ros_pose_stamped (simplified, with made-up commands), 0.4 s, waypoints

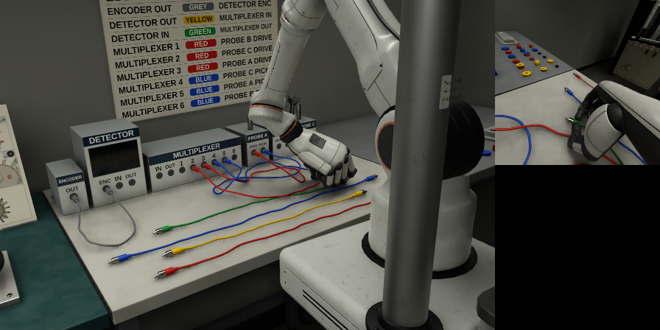R 544 -220 -1, 22 -35 -91, -85 -53 0, 0, tips 25 49 154, 27 76 156, 9 64 89, -15 61 80, -32 59 73. Base. Camera -376 525 482, 83 -44 -34, -48 -88 -4
pose: {position: {x: 0.5439, y: -0.2203, z: -0.0011}, orientation: {x: 0.856, y: -0.474, z: 0.182, w: 0.101}}
gripper: {position: 0.0000}
thumb: {thumb_x: 0.0253, thumb_y: 0.0495, thumb_z: 0.1538}
index: {index_x: 0.0266, index_y: 0.0764, index_z: 0.1560}
middle: {middle_x: 0.0092, middle_y: 0.0641, middle_z: 0.0894}
ring: {ring_x: -0.0147, ring_y: 0.0609, ring_z: 0.0798}
little: {little_x: -0.0316, little_y: 0.0591, little_z: 0.0727}
base: {forward: 0.0000, left: 0.0000, turn_left: 0.000}

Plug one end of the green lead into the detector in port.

pose: {position: {x: 0.5133, y: -0.2308, z: 0.0397}, orientation: {x: 0.869, y: -0.451, z: 0.184, w: 0.085}}
gripper: {position: 0.0002}
thumb: {thumb_x: 0.0249, thumb_y: 0.0598, thumb_z: 0.1502}
index: {index_x: 0.0276, index_y: 0.0689, index_z: 0.1530}
middle: {middle_x: 0.0091, middle_y: 0.0641, middle_z: 0.0900}
ring: {ring_x: -0.0150, ring_y: 0.0613, ring_z: 0.0794}
little: {little_x: -0.0308, little_y: 0.0592, little_z: 0.0730}
